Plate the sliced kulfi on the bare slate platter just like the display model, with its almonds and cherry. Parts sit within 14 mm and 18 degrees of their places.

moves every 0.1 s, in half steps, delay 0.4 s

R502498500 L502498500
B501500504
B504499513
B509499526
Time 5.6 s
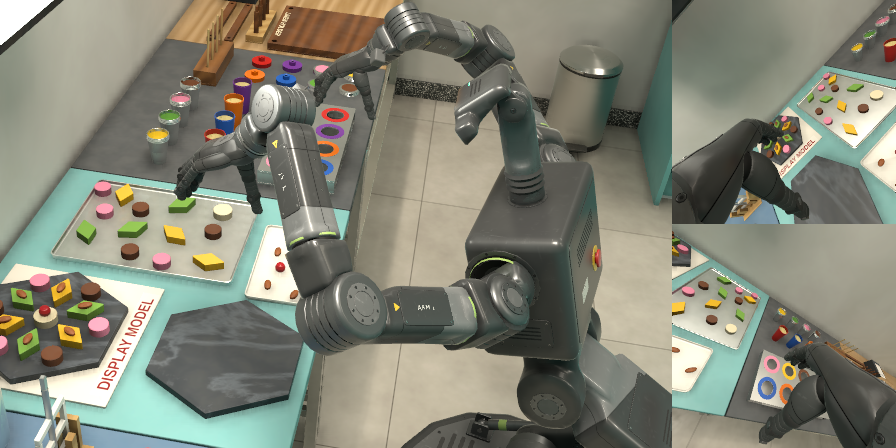C537 R526728653500600500409500541096t515488623i521606624m504606625r487607622l472604602e603712691 L472712547500600500591500459096t515512623i521394624m504394625r487393622l472396602e518707475

B514498539
B518498550
B521498560
B524498567
B526498573
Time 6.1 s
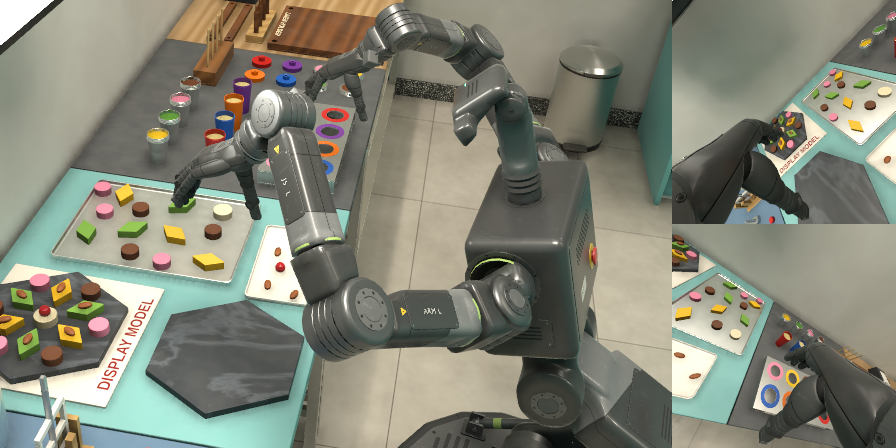C537 R519728649500600500407500536096t515488623i521606624m504606625r487607622l472604602e596712691 L471712540500600500593500464096t515512623i521394624m504394625r487393622l472396602e519707472

B527498577
B527498577
B527498576
B525498573
B523498566
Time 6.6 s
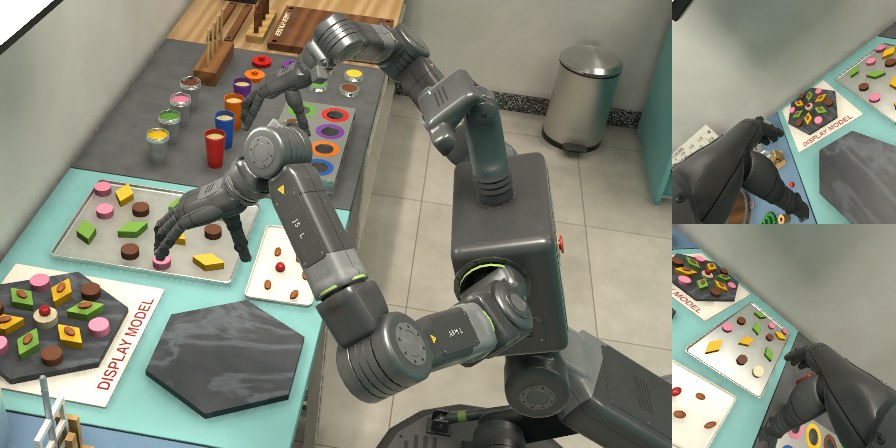C537 R489728626500600500401500513096t515488623i521606624m504606625r487607622l472604602e556712686 L468712509500600500599500488096t515512623i521394624m504394625r487393622l472396602e531707455

B520498557
B516498547
B512498536
B508499523
L504496502 B504499510
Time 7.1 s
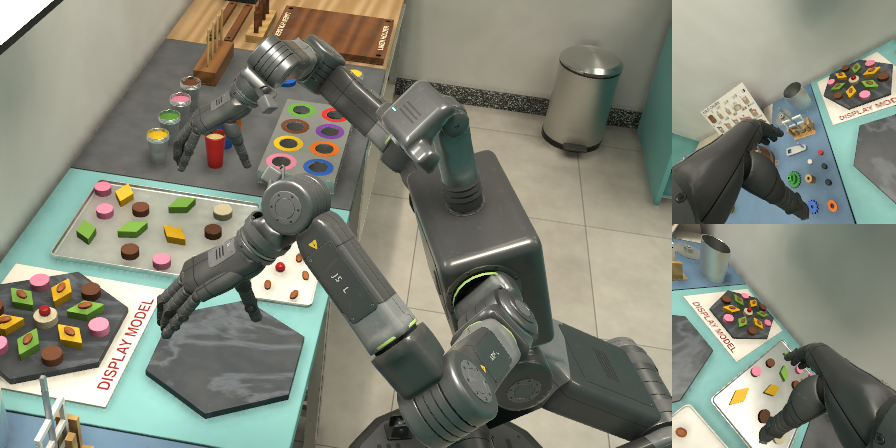C537 R463728593500600500401500486096t515488623i521606624m504606625r487607622l472604602e511712668 L474712474500600500599500514096t515512623i521394624m504394625r487393622l472396602e549707439

hold
hold
hold
hold
hold
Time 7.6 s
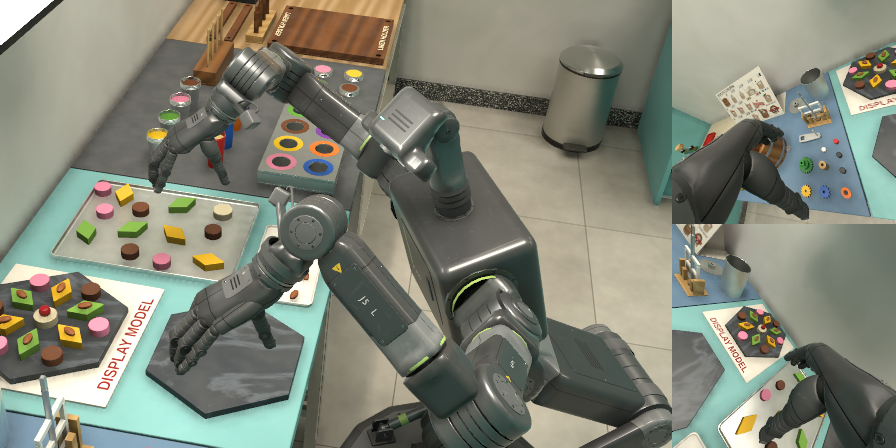C537 R456728580500600500403500477096t515488623i521606624m504606625r487607622l472604602e494712657 L479712462500600500597500524096t515512623i521394624m504394625r487393622l472396602e559707433

hold
hold
hold
Ri499500500m500495500r500499500
Ri497500500m500471496r500482501l500495503
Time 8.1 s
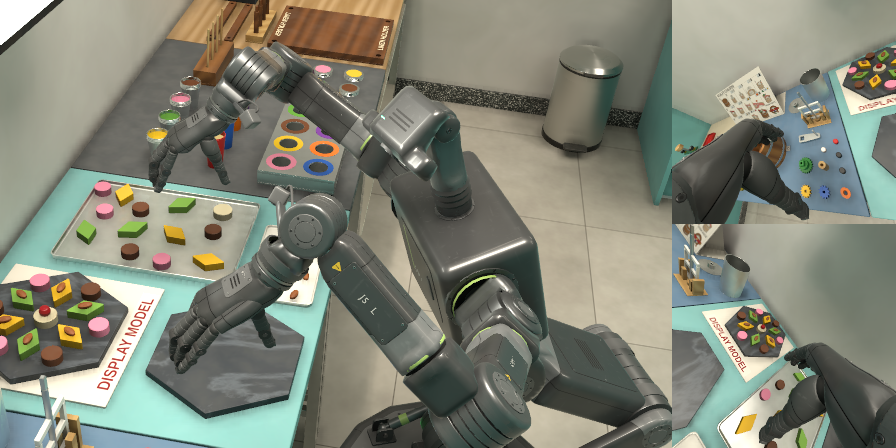C537 R456728580500600500403500477096t515488623i521606624m504606625r487607622l472604602e494712657 L479712463500600500597500523096t515512623i521394624m504394625r487393622l472396602e558707434

Ri495500500m501446477r501452490l503467506
Ri495500500m502447460r502437461l507440489
Rm502468455r502455449l507442460
Rm501489470r502481459l502469454
Rr501497482l501494468
Rm500499496r500500496l501501491
Rr500500495l501500496
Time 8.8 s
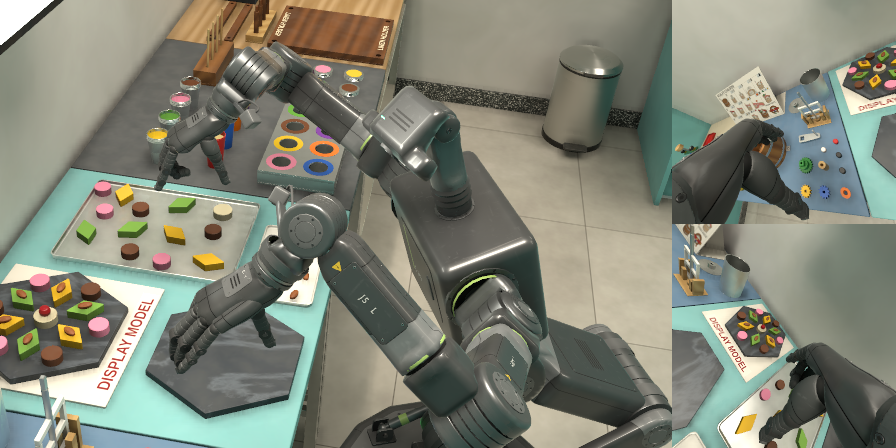C537 R456728580500600500403500477074t515488623i516605624m505549596r489548599l477556602e494712657 L479712463500600500597500523096t515512623i521394624m504394625r487393622l472396602e558707434

hold
hold
hold
hold
hold
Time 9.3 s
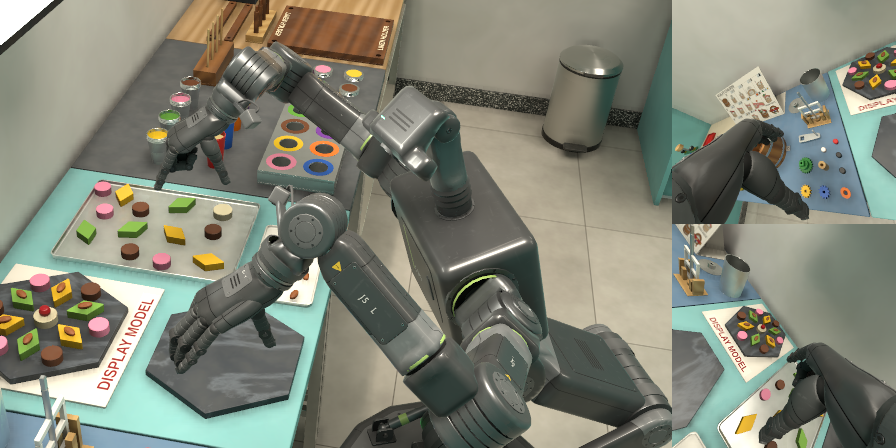C537 R456728580500600500403500477072t515488623i515605624m506544574r490540568l479539561e494712657 L479712463500600500597500523096t515512623i521394624m504394625r487393622l472396602e558707434

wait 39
R505506521500502500500t500501500i500496501
R509516541500504500500t500506502i500488502
R512526566500506500500t500511501i500483501
R514534582500506500500t500515501i500486501
R515542591500506500500t500512500i500489500
R517546591500506500500t500510500i500495500
R517552591500506500500t500505500i500496500
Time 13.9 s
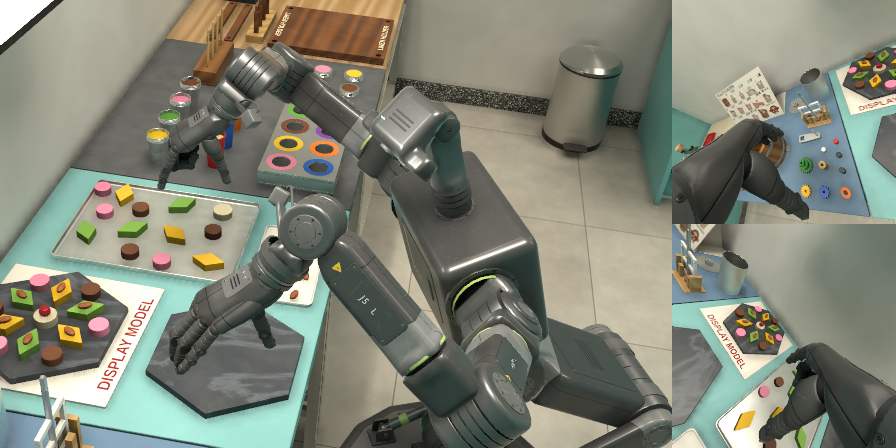C537 R457730584500600500402500478068t515489623i515601625m506544574r490540566l479539560e496714660 L479712463500600500597500523096t515512623i521394624m504394625r487393622l472396602e558707434

R515554587500506500500t500505500i500498500
R514558582500506500500t500504500
R514562580500506500500
R515570576500506498500i500496500
R513574570500508500500t500502500i500495500m500500497r500501498l500501498
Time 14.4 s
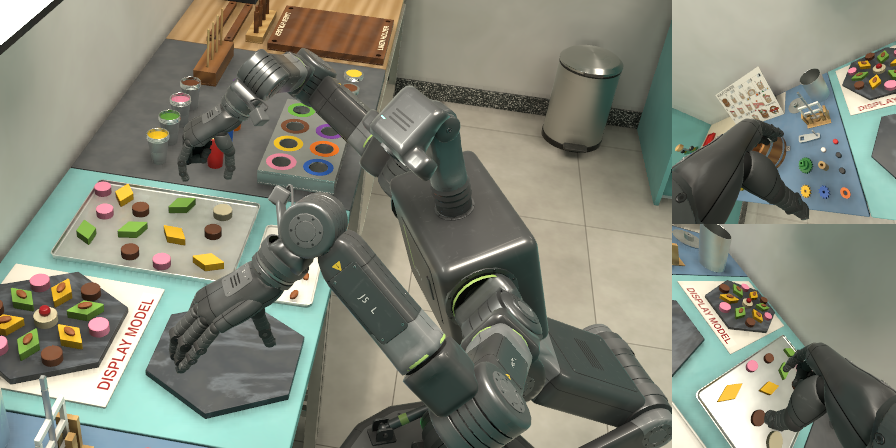C537 R460741606500600500401500483042t515507625i515584625m506544574r490540566l479539560e510726678 L479712463500600500597500523096t515512623i521394624m504394625r487393622l472396602e558707434

R511576558500506500500t499500500i500499500m501500500r500501500l500501500
R510574546502506500500t500501500i500502500m500500501l500500501
R508564531502506500500i500503500r500500501l500499501
R505550521500506500500
R503530510
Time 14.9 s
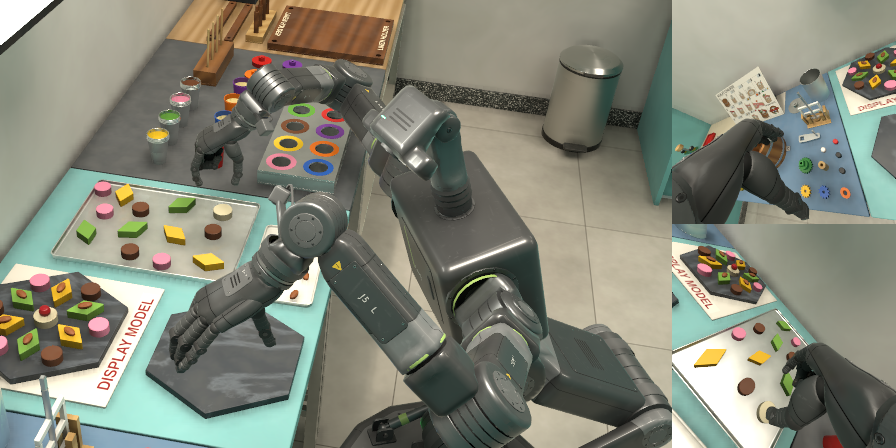C537 R464759626500600499401500489036t515511625i515580626m506544574r490540566l479539559e531737691 L479712463500600500597500523096t515512623i521394624m504394625r487393622l472396602e558707434

R502514502
hold
hold
R502498500
hold
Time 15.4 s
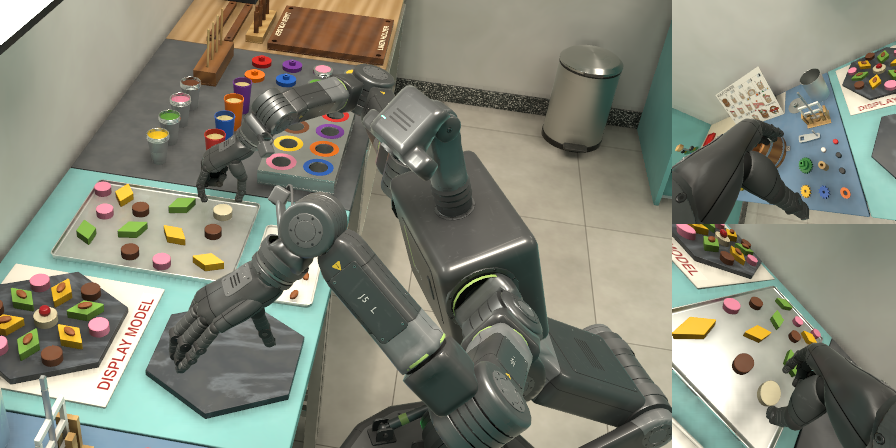C537 R465774634501600500400501494036t515512625i515582626m506544574r490540566l478539560e542740694 L479712463500600500597500523096t515512623i521394624m504394625r487393622l472396602e558707434

hold
hold
hold
R502494500
hold
R502496498
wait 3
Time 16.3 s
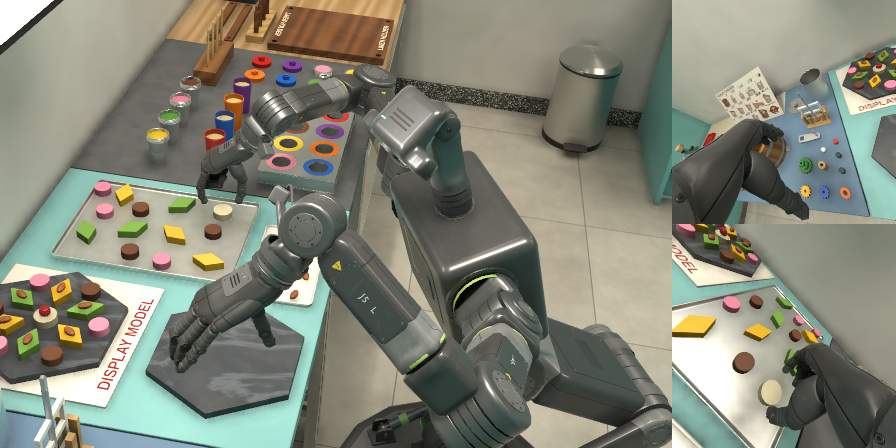C537 R465775634500600500400500494036t515512625i515582626m506544574r490540566l478539560e542740694 L479712463500600500597500523096t515512623i521394624m504394625r487393622l472396602e558707434

R504516499t500505500i500495500
R504532499
R504536499t500505500i500495500
R504526501t500504500i500495500
R504514501t500504500i500495500
Rt500504500i500494500e498506502
Rt500504500i500494500
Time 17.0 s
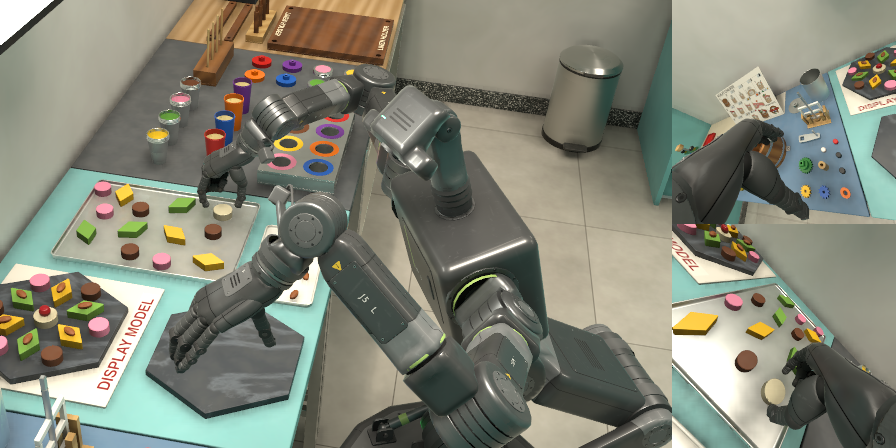C537 R465778634501600500400501494031t515515625i515578626m506544574r490540566l478539560e543740694 L479712463500600500597500523096t515512623i521394624m504394625r487393622l472396602e558707434

R500494498t500505500i500494500
R500476498t500504499i500496499m500500499
R501454492t500505499i500496499m500500497r500500497l501501498
R505440464t500507499i500493499
R509442433m500500497r500500497l501500497
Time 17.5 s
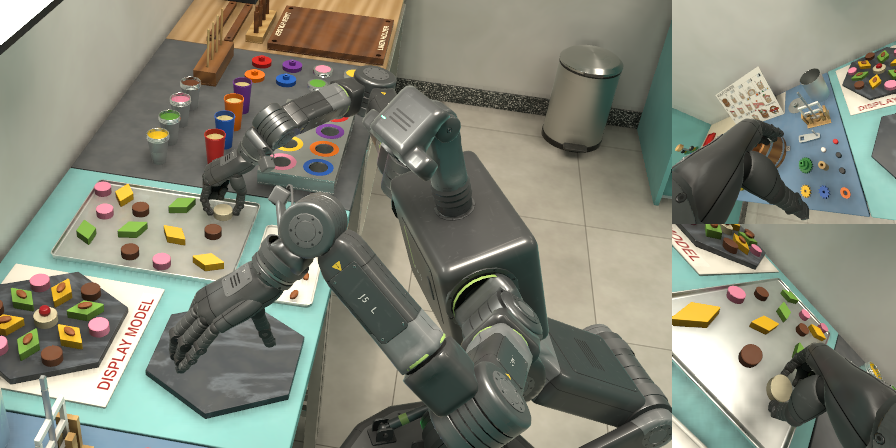C537 R466782634500600500400500494023t515520625i515572626m506544574r490540566l478539560e544741694 L479712463500600500597500523096t515512623i521394624m504394625r487393622l472396602e558707434

R510462406m500500497r500500497l500500498
R512484393500502500500
R514496387e389470450
R512496387
R512496389m500500499r500501499l500501499
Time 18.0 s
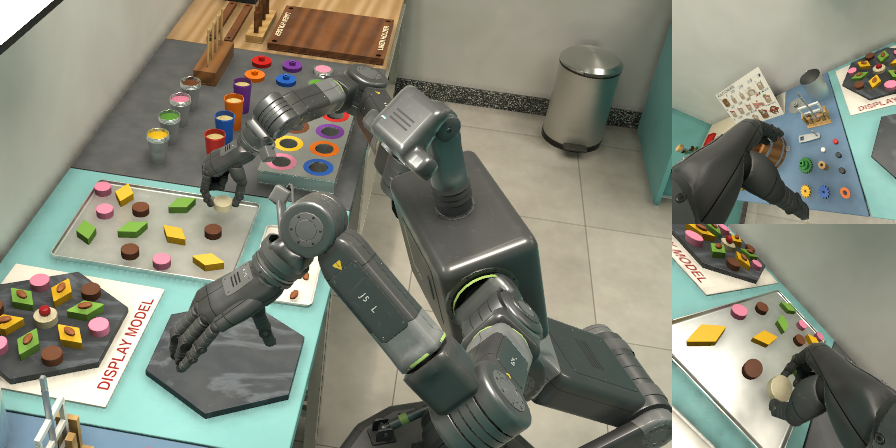C537 R466772627500600500400500494021t515521625i515570626m506544571r490540563l479539557e536739692 L479712463500600500597500523096t515512623i521394624m504394625r487393622l472396602e558707434

R512498387
R512498387
R512498387e411470390
R514498387e422474385
R514498387e433478379
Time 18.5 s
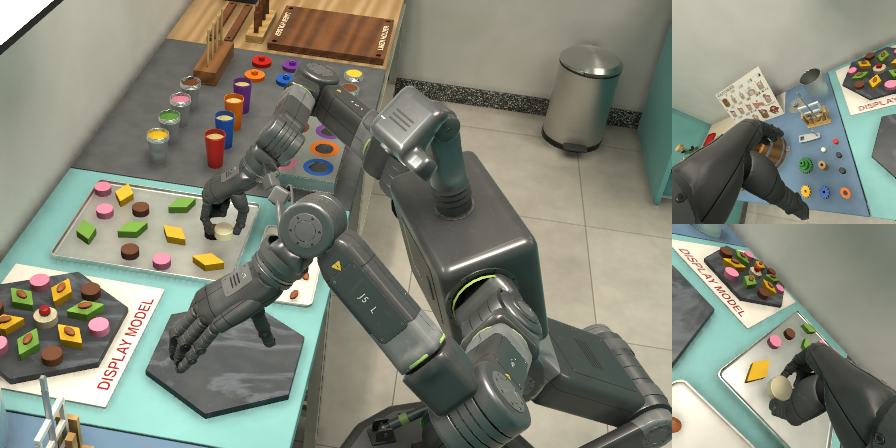C537 R469770599500600500400500495020t515522625i515569626m506544569r490541561l479540556e508732678 L479712463500600500597500523096t515512623i521394624m504394625r487393622l472396602e558707434

R512498387
R512498387
R512498387
R514500389
R511506397
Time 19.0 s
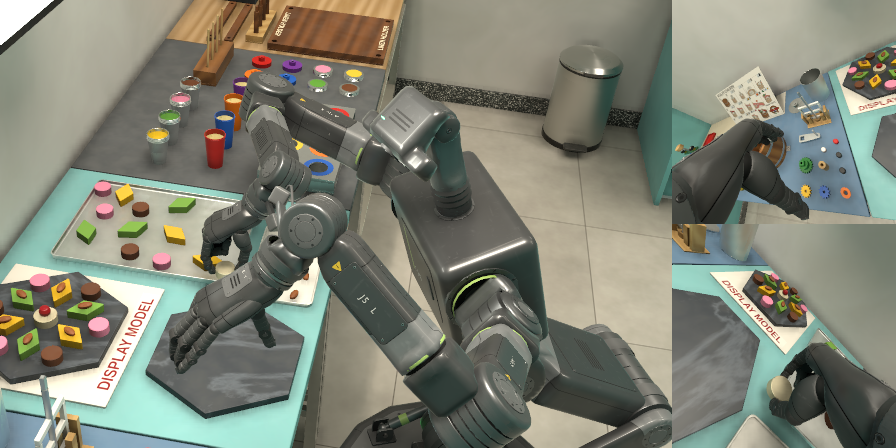C537 R471770569500600500400500495019t515522625i515569626m506544568r490541561l478540555e485726649 L479712463500600500597500523096t515512623i521394624m504394625r487393622l472396602e558707434

R512516405
R508532437
R504540468
R501532492
R500516500
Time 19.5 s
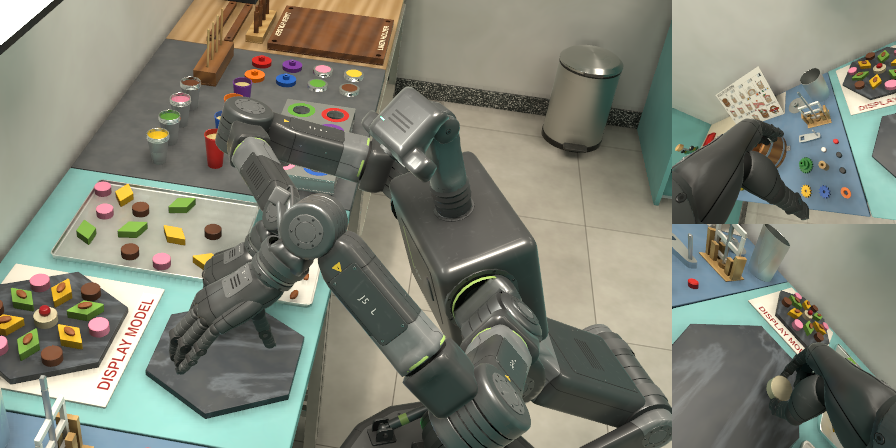C537 R474771540500600500400500495019t515522625i515569626m506544568r490541561l478540555e477723617 L479712463500600500597500523096t515512623i521394624m504394625r487393622l472396602e558707434

R502504502
hold
hold
hold
hold
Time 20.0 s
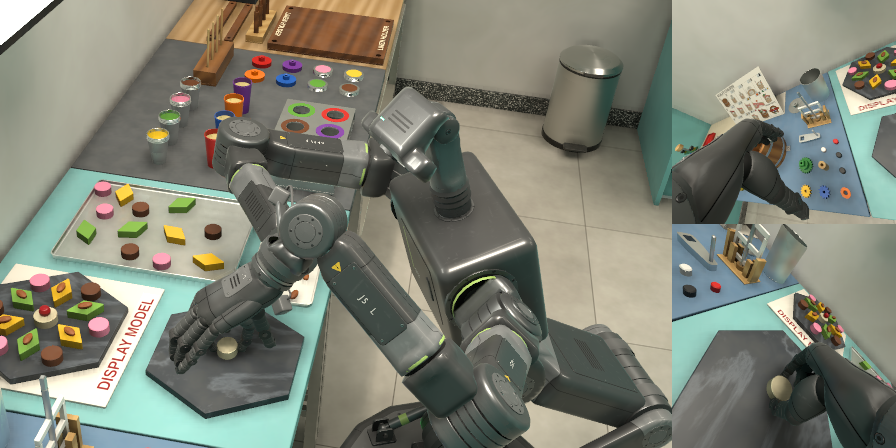C537 R475778530500600500400500495019t515522625i515569626m506544568r490541561l478540555e477727608 L479712463500600500597500523096t515512623i521394624m504394625r487393622l472396602e558707434

hold
R501496504
hold
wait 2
R500502502t500502499i501498499
R500504502t499500500i500499500
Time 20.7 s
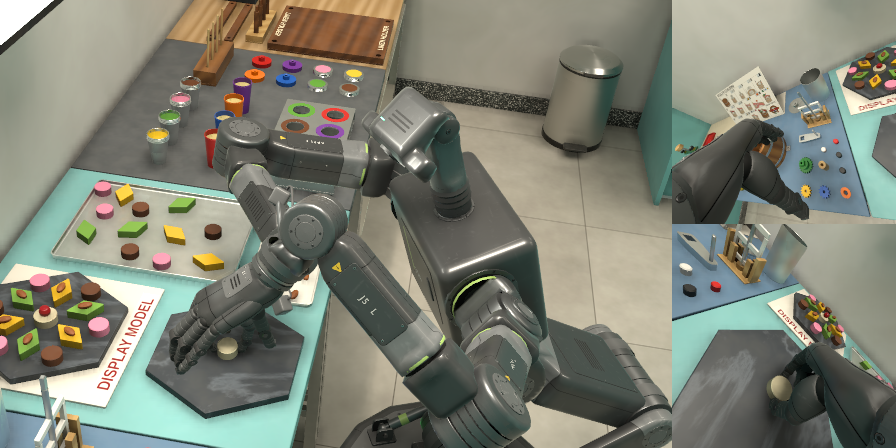C537 R475779531500600500400500495019t515522625i515569626m506544568r490541561l478540555e477727608 L479712463500600500597500523096t515512623i521394624m504394625r487393622l472396602e558707434

R502504502t500499500i500501500
Rt500498500i499502500
R502498502t501498500i500503500
R502494502t500497500i500503500
R502478502t500493500i500509500m500500502r500500502l500500501
R499462508t500495500i500507500m500500504l500500502
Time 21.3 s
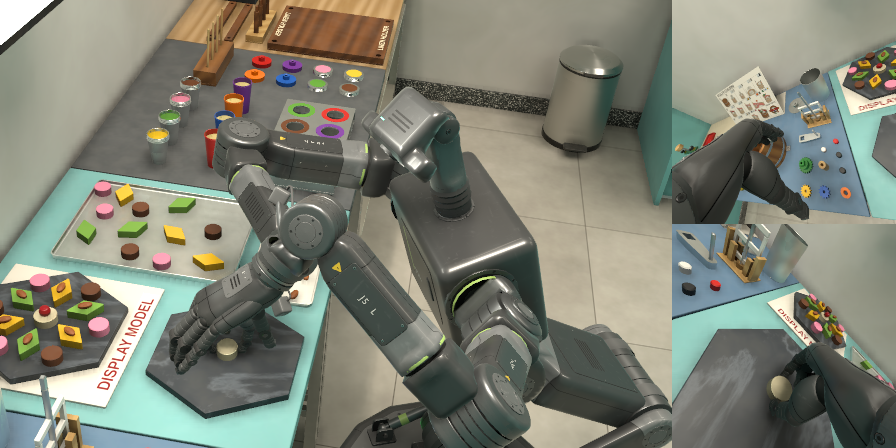C537 R475779531500600500400500495021t515521625i515570626m506544568r490541561l478540555e477728608 L479712463500600500597500523096t515512623i521394624m504394625r487393622l472396602e558707434

R492452533500504500500m500500505e508458531
R484454564500508500500r500500502l500500502e513446560
R477468588500510500500m500500502
R473488599500512500500r500500502
R471496605500512500500r500500502l500499501
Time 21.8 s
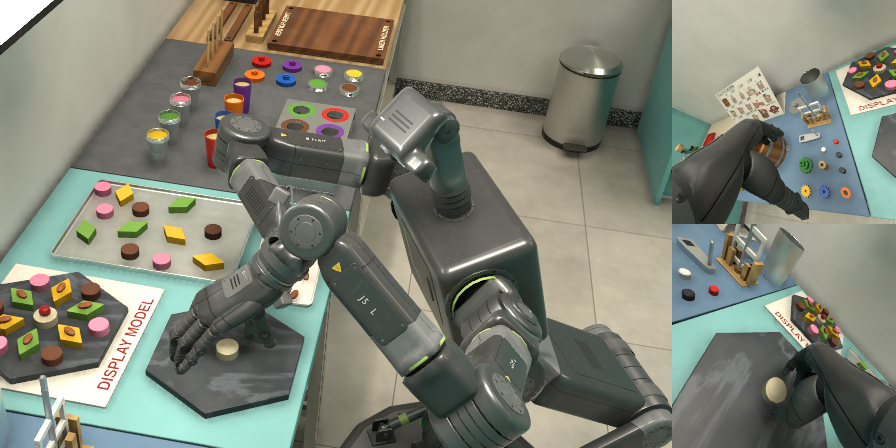C537 R475775532500600500400500495031t515515625i515579626m506543571r490541562l478540556e477726609 L479712463500600500597500523096t515512623i521394624m504394625r487393622l472396602e558707434

R471498605500512500500
R470498607502512500500r500499501
R473498605502512500500r500499501l501500501
R473498605500514500500l501500501
R471498605500514500500
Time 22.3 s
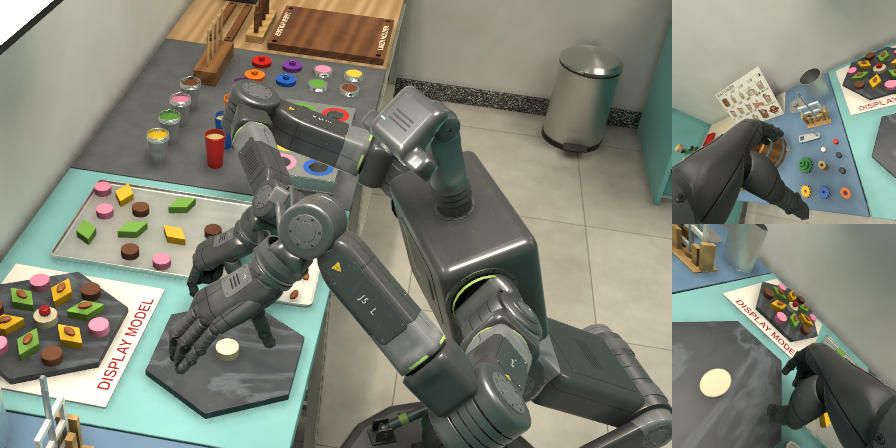C537 R468770555500600499400500505032t515514625i515579626m506543574r490541565l478540558e480719630 L479712463500600500597500523096t515512623i521394624m504394625r487393622l472396602e558707434

R471498605500512500500
R473498605502512500500
R473498605502512500500e559516576
R471498603500512500500e562516570
R471498603500512500500e562518564
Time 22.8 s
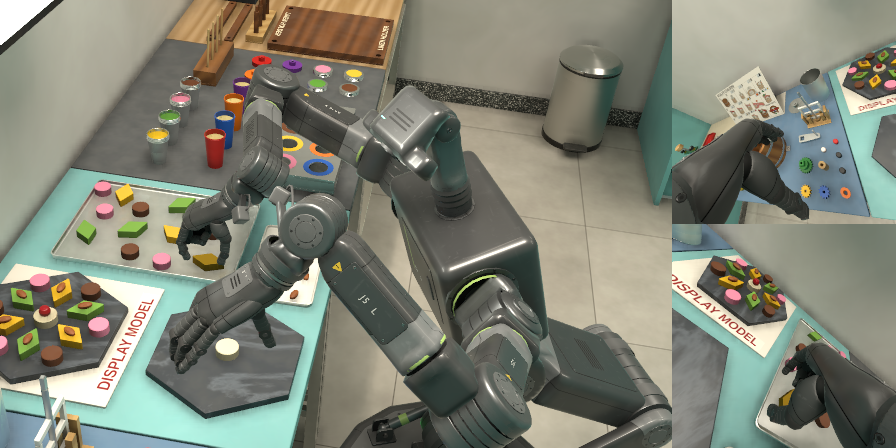C537 R460769582500600499401500516032t515514625i515579626m506543574r490540566l479539560e489724656 L479712463500600500597500523096t515512623i521394624m504394625r487393622l472396602e558707434

R471498603500512500500e558528554
R471498605502514500500
R471498603502514500500
R474500597500512500500
R477504590500512502500
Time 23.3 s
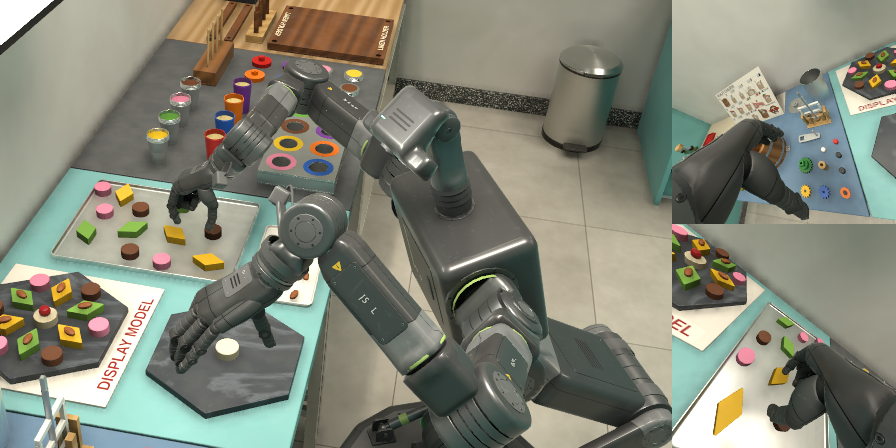C537 R452770609500600500403501526032t515514625i515579626m506543574r490540566l479539560e505729675 L479712463500600500597500523096t515512623i521394624m504394625r487393622l472396602e558707434

R481512572500512502500
R488518549502512500500
R495518524
R499510508
R502502500
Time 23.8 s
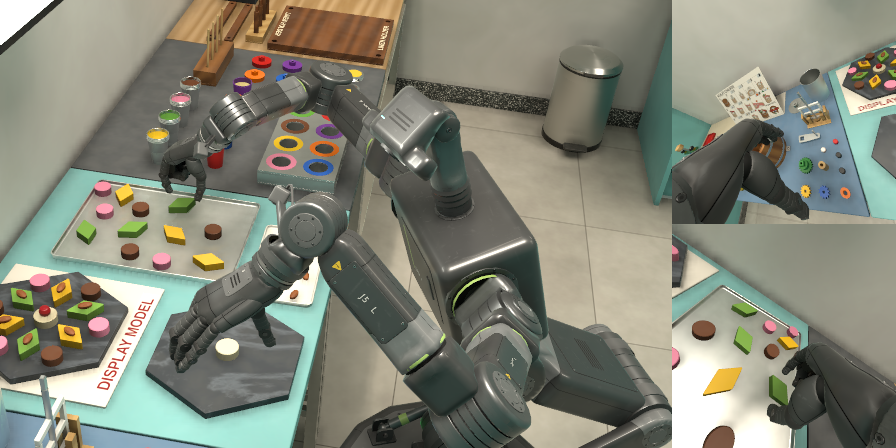C537 R445771635500600500407500537032t515514625i515579626m506543574r490540566l479539560e518735685 L479712463500600500597500523096t515512623i521394624m504394625r487393622l472396602e558707434

hold
R502498498
hold
hold
hold
hold
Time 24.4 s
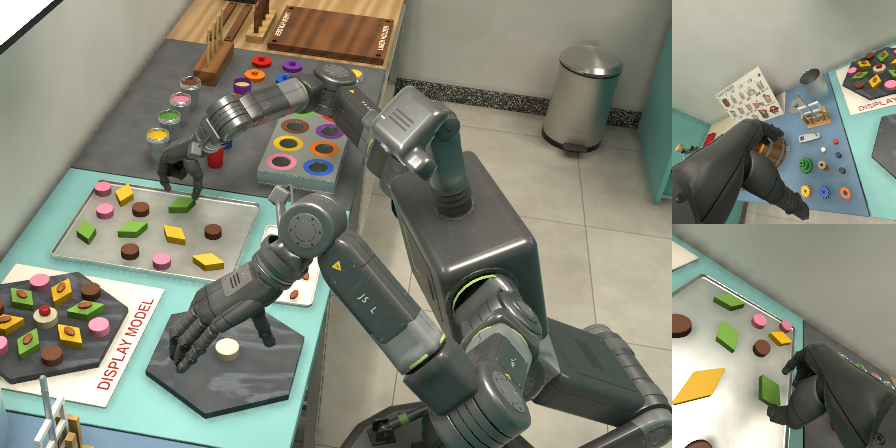C537 R444774639501600500409500541032t515514625i515579626m506543574r490540566l479539560e521736686 L479712463500600500597500523096t515512623i521394624m504394625r487393622l472396602e558707434

R502498496
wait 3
R502516498t500505500i500494500
R502534498
R502538498t500505500i500494500
R502526500t500504500i500493500
R502512500t500504500i500493500
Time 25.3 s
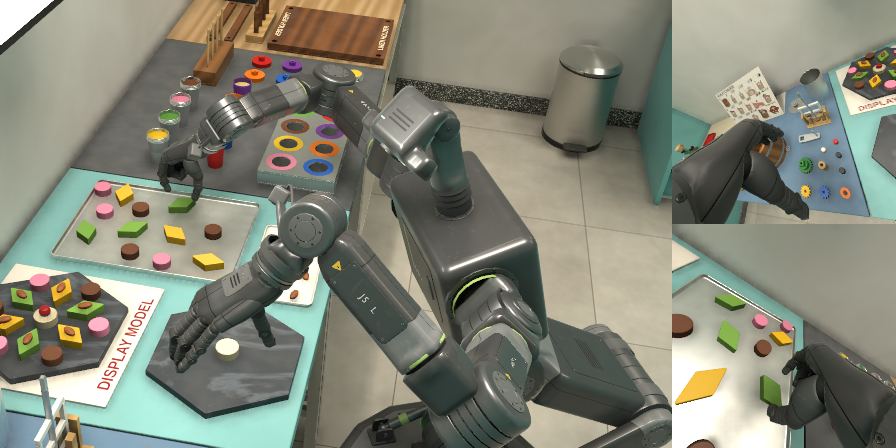C537 R444774639501600500409500541032t515514625i515579626m506543574r490540566l479539560e521736686 L479712463500600500597500523096t515512623i521394624m504394625r487393622l472396602e558707434

Rt500504500i500492500
Rt499505500i500492500
R502496498t500502500i500495499
R502478498t500505499i501494498m500500498r500500498l500500498
R505456493m500500497r500500497
